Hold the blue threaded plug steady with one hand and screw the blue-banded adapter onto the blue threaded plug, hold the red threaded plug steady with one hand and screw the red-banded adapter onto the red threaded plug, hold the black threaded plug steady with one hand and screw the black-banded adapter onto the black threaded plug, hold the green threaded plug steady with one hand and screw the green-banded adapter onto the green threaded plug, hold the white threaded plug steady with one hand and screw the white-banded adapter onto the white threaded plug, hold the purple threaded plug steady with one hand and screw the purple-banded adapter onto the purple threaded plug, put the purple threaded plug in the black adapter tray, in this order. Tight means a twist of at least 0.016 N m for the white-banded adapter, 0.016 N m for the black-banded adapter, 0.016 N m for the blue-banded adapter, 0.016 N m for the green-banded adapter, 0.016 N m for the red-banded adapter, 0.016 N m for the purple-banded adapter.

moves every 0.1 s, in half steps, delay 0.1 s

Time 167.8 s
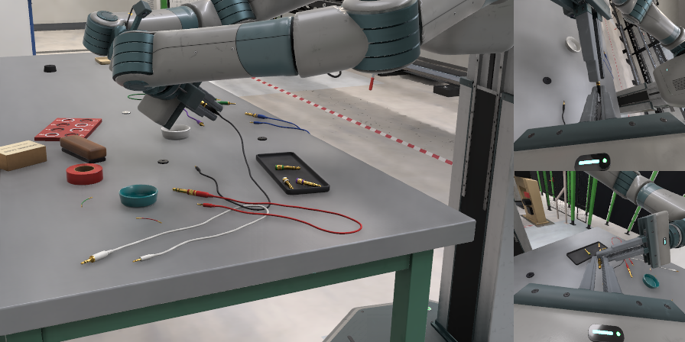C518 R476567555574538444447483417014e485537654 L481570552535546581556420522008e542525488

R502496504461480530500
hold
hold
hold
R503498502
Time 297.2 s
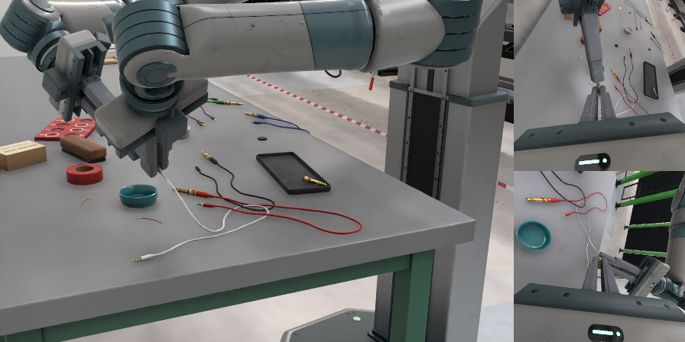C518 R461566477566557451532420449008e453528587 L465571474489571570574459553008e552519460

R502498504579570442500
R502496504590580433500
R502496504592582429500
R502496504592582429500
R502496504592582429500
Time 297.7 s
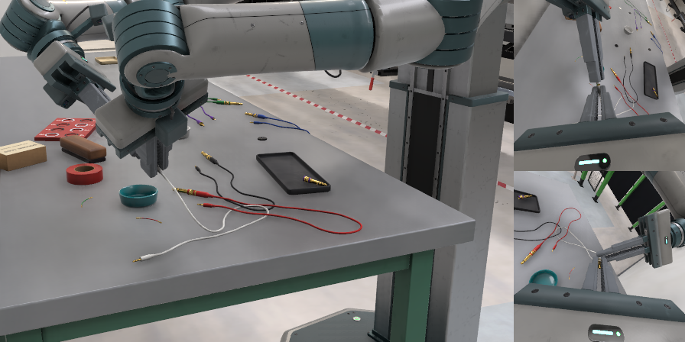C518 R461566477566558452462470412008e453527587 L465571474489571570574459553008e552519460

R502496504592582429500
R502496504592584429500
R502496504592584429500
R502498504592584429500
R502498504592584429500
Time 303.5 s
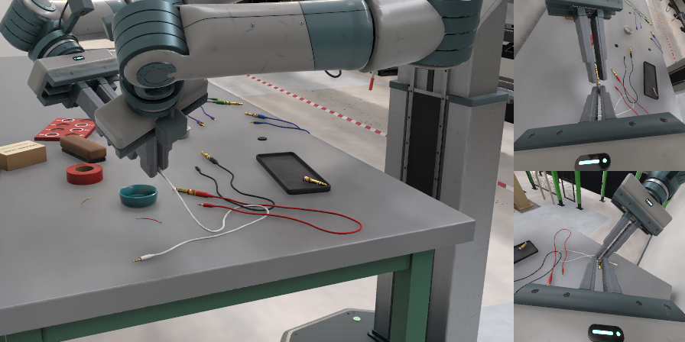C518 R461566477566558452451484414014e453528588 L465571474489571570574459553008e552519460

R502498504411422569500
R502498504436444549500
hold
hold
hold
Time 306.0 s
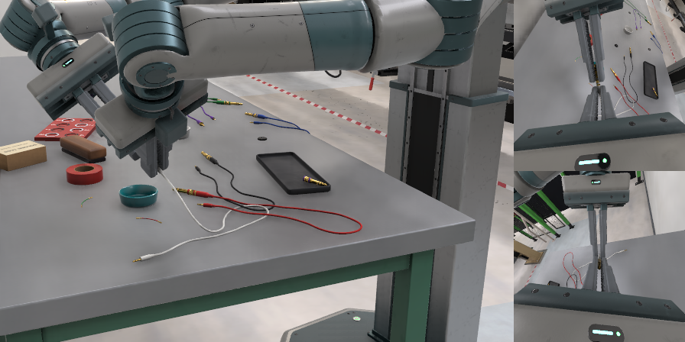C518 R461566476566558452425559470008e452526588 L465571475489571570575459553008e552519460

R503498507592582429500
R504496505592582429500
R504496505592582429500
R504496505592582429500
R504496505594582428500
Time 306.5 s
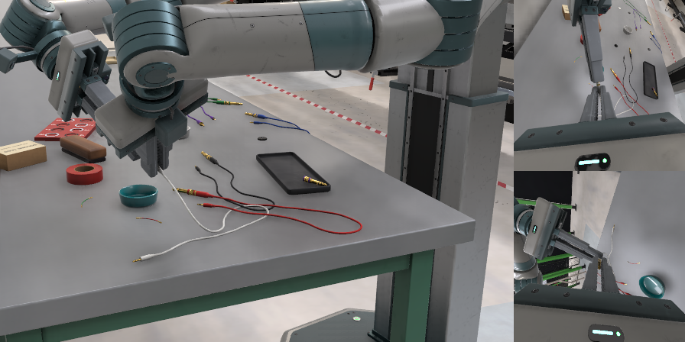C518 R461566477566558451472578555008e451524588 L465571475490571570575459552008e552519460

R504496505594582428500
R504496505594582428500
R504496505592582429500
R504496505594582430500
R504494505594582430500
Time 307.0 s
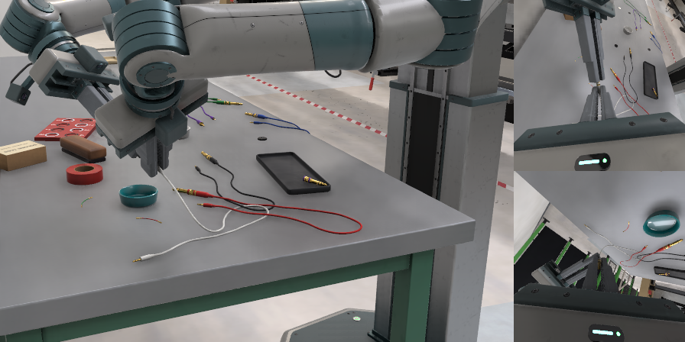C518 R461567477566557451547520586008e450522588 L465571474489571570575459553008e552519460

R504496505592582429500
R502496504592582429500
R502496504592582429500
R502496504594582428500
R502496504577568441500
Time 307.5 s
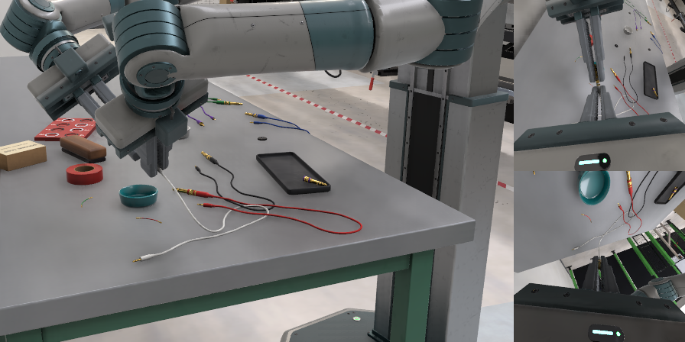C518 R461566477566558452573436523008e450518588 L465571474489571570574459553008e552519460

R502496504549544463500
hold
hold
hold
hold
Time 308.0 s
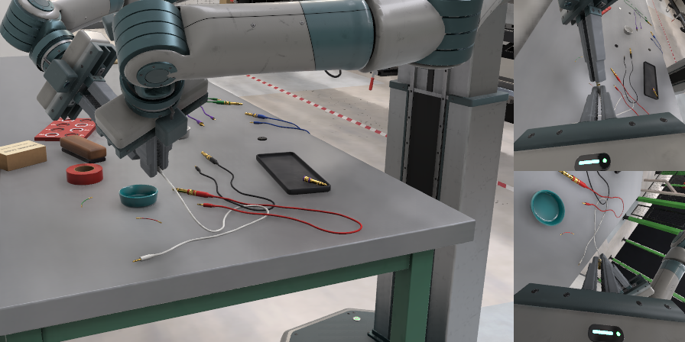C518 R461566477566558452559421485008e449517588 L465571474489571570574459553008e552519460

R502496504468472522506
R502496504439446546500
R503498507414424565500
R503500507408420571500
R501500506408418571500
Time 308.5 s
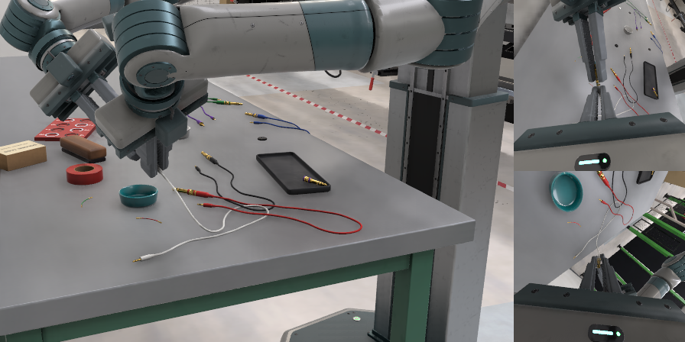C518 R461566477566558452574440530014e450519589 L465571474489571570574459553008e552519460

R502498504408418571500
R502496504406418570500
R502498504406418570500
R501498506406418570500
R502498504406418572500
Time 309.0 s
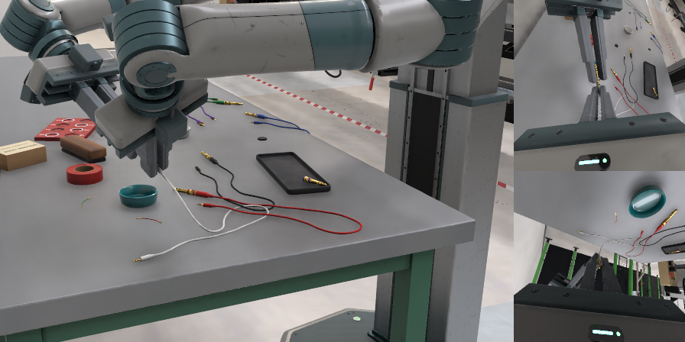C518 R461566477566557452548517586014e451522588 L465571474489571570574459553008e552519460

R502496504406418572500
R502498504406418572500
R501498506408418571500
R502498504406416570500
R502498504406416570500
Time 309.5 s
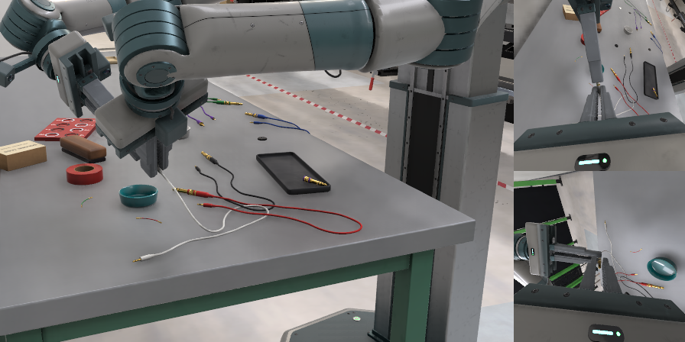C518 R461566477566558452474577558014e451524588 L465571474489571570574459553008e552519460

R502496504405416571500
R502496504405418571500
R503496507408418571500
R501498506408418571500
R501498506408418571500
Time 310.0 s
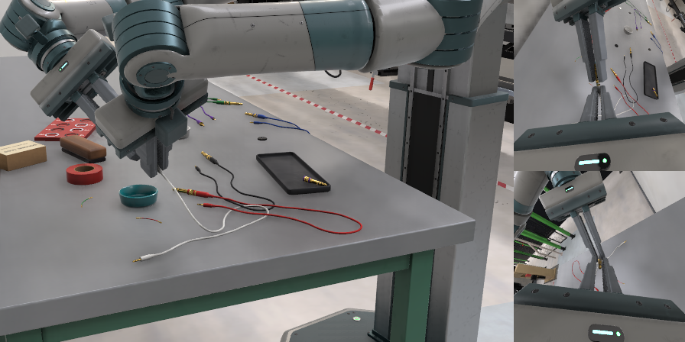C518 R461566477566558452427566480014e452526588 L465571474489571570574459553008e552519460

R502498504406418570500
R502498504406418570500
R502496504406416570500
R502496504406416572500
R504496505406418572500
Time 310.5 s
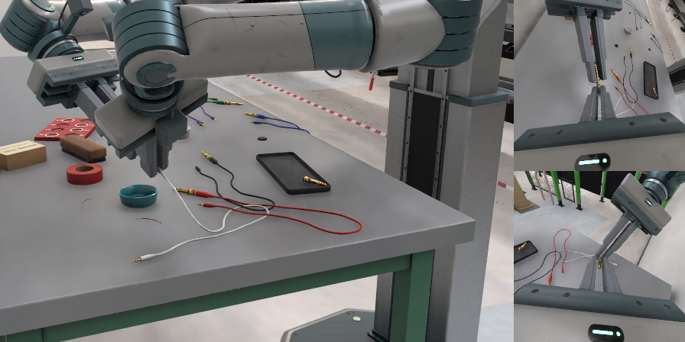C518 R461566477566558452451484414014e453528587 L465571474489571570574459553008e552519460

R504498505411422569500
R502498504437444547500
R502498504466470526500
hold
hold
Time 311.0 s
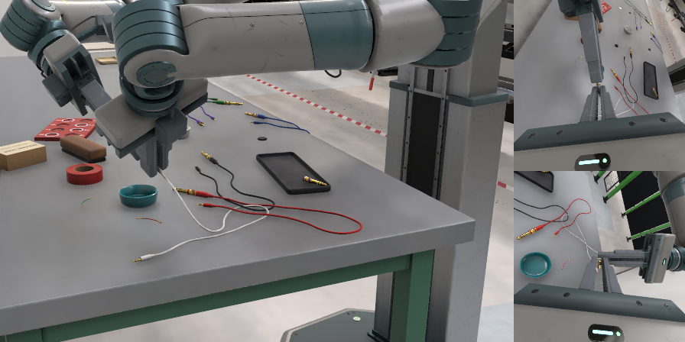C518 R461566477566558452502435424014e453529587 L465571474489571570574459553008e552519460

hold
R501496506500500500494
hold
hold
R502496504500500500497
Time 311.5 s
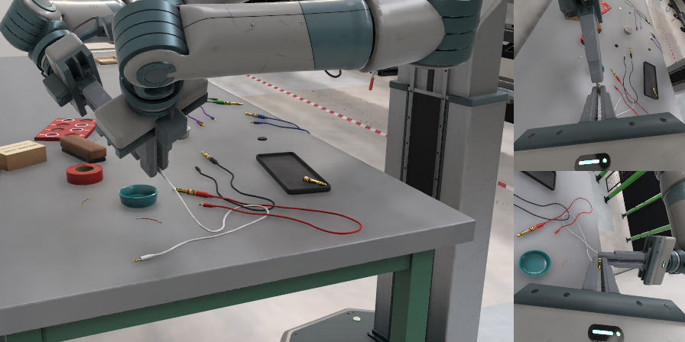C518 R461566477566558451503434425008e453529587 L465571474489571570574459553008e552519460

R502496504505504496500
R502496504530526477500
R502498504559552455500
R502498504581572439500
R501498506590580433500
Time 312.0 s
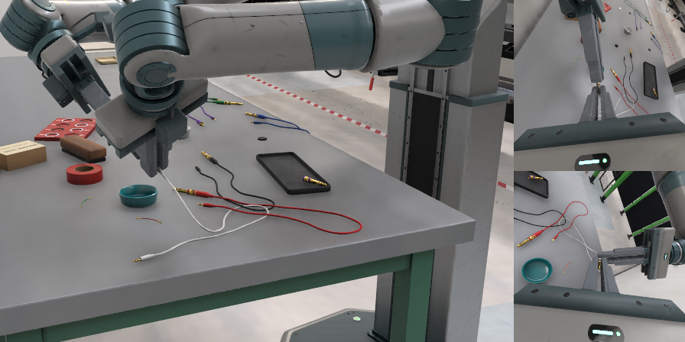C518 R461566477566558452480451415008e453528587 L465571474489571570574459553008e552519460

R501496506592584429500
R501496506592584429500
R501496506592584429500
R501496506592582429500
R502496504592584429500
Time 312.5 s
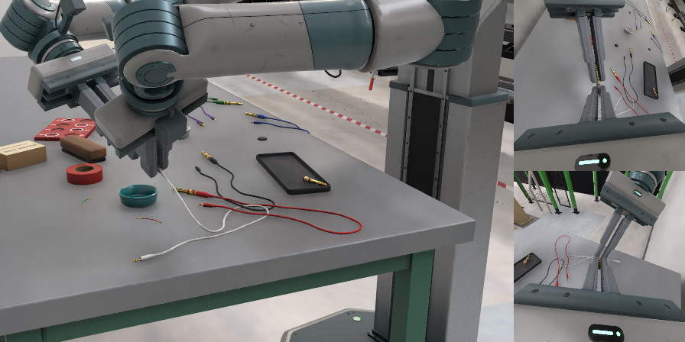C518 R461566477566558452427531439008e452526587 L465571475490571570574459553008e552519460

R502496504592584429500
R503496507592584429500
R503496507592582429500
R503498507592582429500
R502496504592582429500
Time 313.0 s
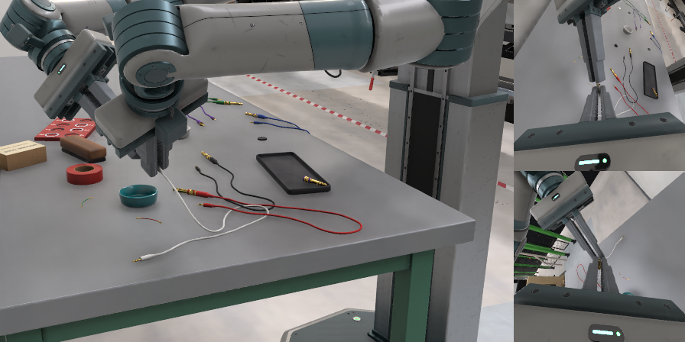C518 R461566477566558452446581523008e452525588 L465571475490571570575459552008e552519460

R502496504592584429500
R502496504592584429500
R503496507592582429500
R503496507592582429500e502482489
R504496505592582429500
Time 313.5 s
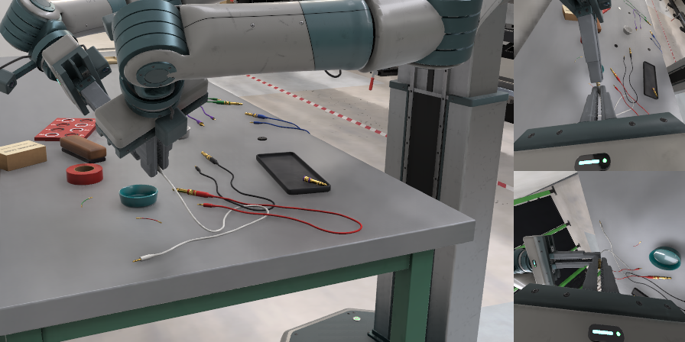C518 R461566477566558452518550585008e451522588 L465571475489571570575459552008e552519460

R504496505592582429500
R504494505592582429500
R502496504594584428500
R502496504594584428500
R501496506592582429500
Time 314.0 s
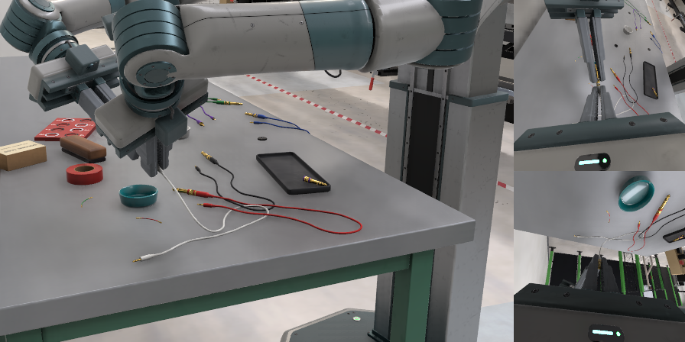C518 R461567477566558451573469562008e450519588 L465571474489571570575459553008e552519460

R501496506592582429500
R501496506587578433500
R502496504563556453500
R502496504534530474500
hold
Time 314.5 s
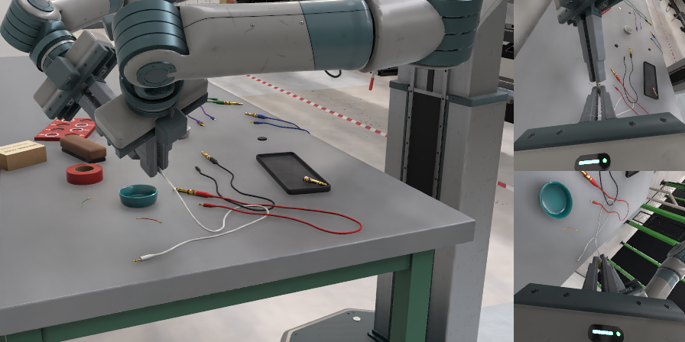C518 R461566477566558452562422492008e449517588 L465571474489571570574459553008e552519460

hold
hold
R501496506468474522506
R501496506439446546500
R501496506415426564500
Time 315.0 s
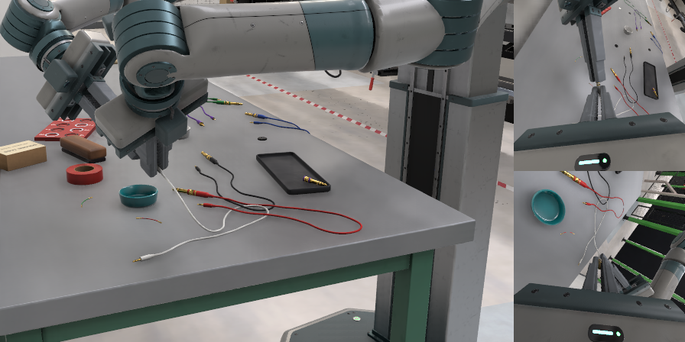C518 R461566477566558452561422489008e449517588 L465571474489571570574459553008e552519460

R502498504409420569500
R502498504408418571500
R502498504406418572500
R502498504405416571500
R502498504405418571500
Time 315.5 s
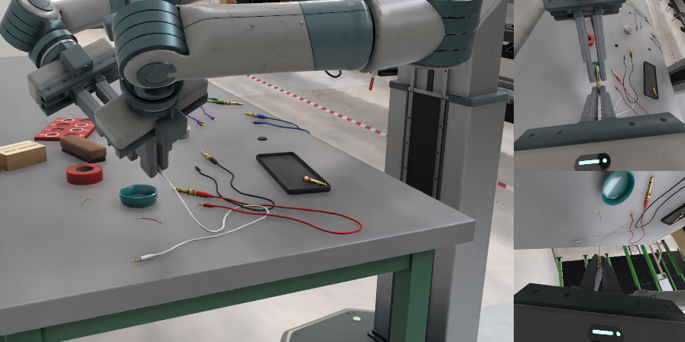C518 R461566477566558452571475566014e450519588 L465571474489571570574459553008e552519460

R502498504406418570500
R503498507408418571500
R503498507408418571500
R502496504406418572500
R502498504405418571500
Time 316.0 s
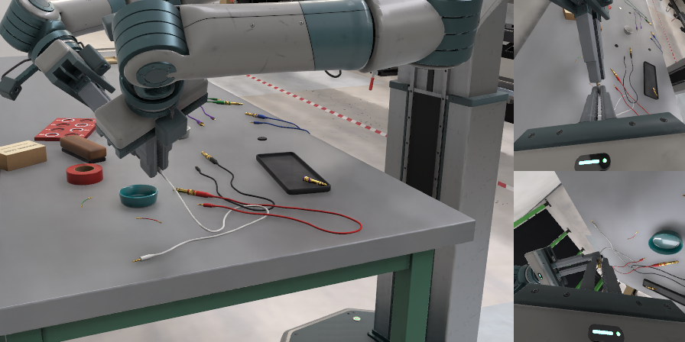C518 R461566477566558452505561579014e451523588 L465571474489571570574459553008e552519460

R502498504405418571500
R502498504408418571500
R502496504408418571500
R502496504408416571500
R502496504408416571500
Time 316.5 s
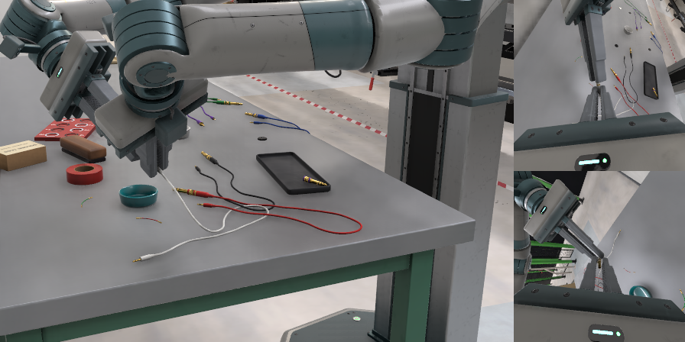C518 R461566477566558451442580517014e451525588 L465571474489571570574459553008e552519460

R502498504406416570500
R501498506406418570500
R503498507406418570500
R501498506405418571500
R502496504406418572500
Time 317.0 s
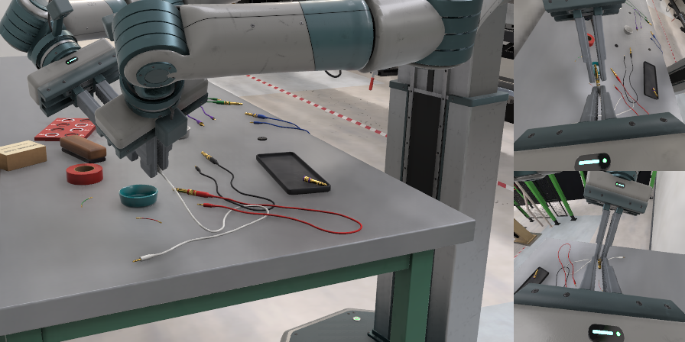C518 R461566477566558452432518429014e452527588 L465571474489571570574459553008e552519460

R502496504411422569500
R503496502437444547500
R502498504466470526500
hold
hold
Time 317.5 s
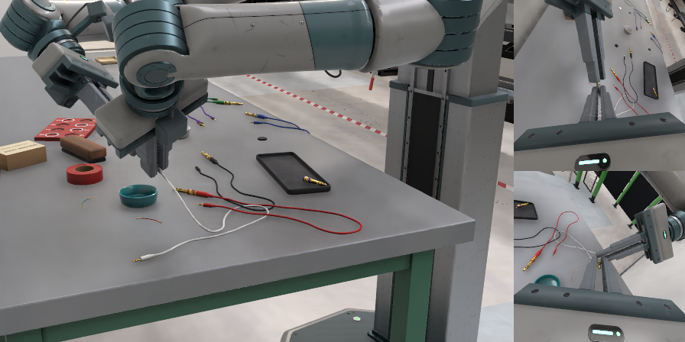C518 R461566477566558451471460413014e453528587 L465571474489571570574459553008e552519460

hold
R501498506500500500494
hold
R502498504505504496500
R502496504530526477500
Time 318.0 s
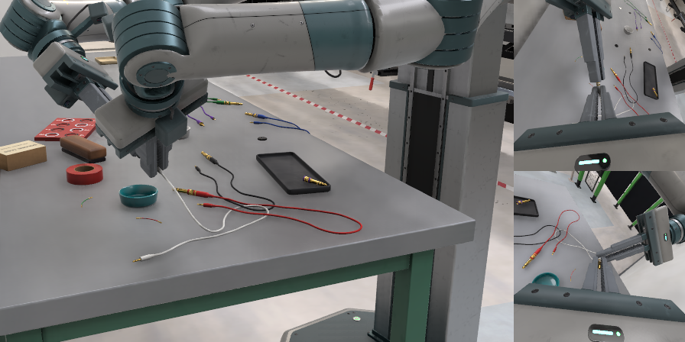C518 R461566477566558451472459413008e453528587 L465571474489571570574459553008e552519460

R502496504559552455500
R502496504581572439500
R501498506590580433500
R501498506592582429500
R503498507592584429500
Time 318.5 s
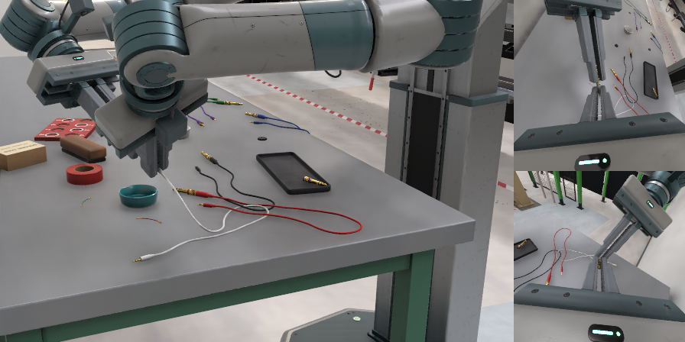C518 R461566477566558452437507422008e453527587 L465571474489571570574459553008e552519460

R502496504592584429500
R504496505594582430500
R502496504592582429500
R504496505592582429500
R504498505592584429500
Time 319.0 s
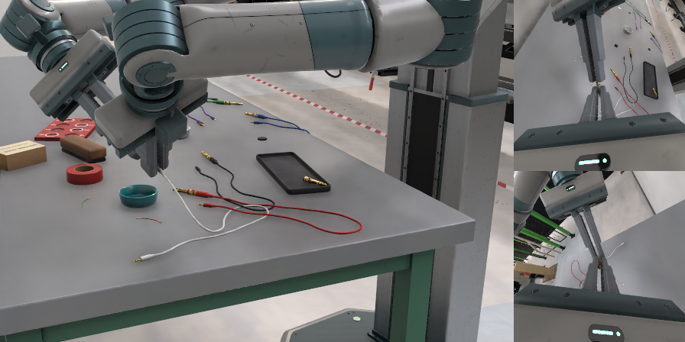C518 R461566477566558452432574496008e452525588 L465571475490571570574459553008e552519460

R503496507594582428500
R503496507594582428500
R504496505592582429500
R504496505594582430500
R504496505594582430500
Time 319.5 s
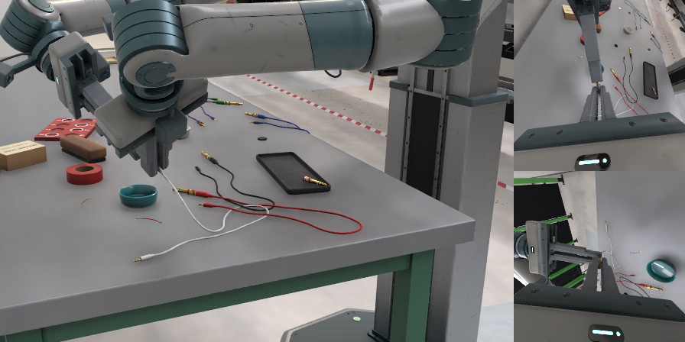C518 R461566477566558451503563578008e450523589 L465571475490571570575459552008e552519460

R504496505594582428500
R504496505592582429500
R502496504592582429500
R502496504592582429500
R502496504594582428500
